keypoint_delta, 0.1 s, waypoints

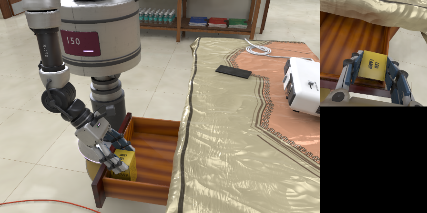R -119 561 566, 61 79 -12, -20 1 -98, 61. Camera 1237, 0 55 83, 100 1 0

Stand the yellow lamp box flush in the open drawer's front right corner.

R500499500499501496501501505
